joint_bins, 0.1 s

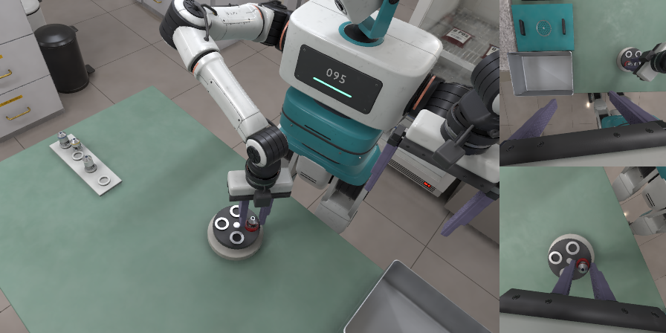R joints 111 9 -112 92 -69 72 31, 429 3 79, 0 0 -100, -71 71 0, 36. L joints 139 51 -101 100 125 -110 53, 372 259 333, 0 0 -100, 0 -100 0, 128. Torso joints 377. Base. Camera 830 198 824, -55 -31 -78, -59 80 10

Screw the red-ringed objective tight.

125 129 131 128 125 130 87 72 128 128 128 128 128 128 128 255 128 128 128 128
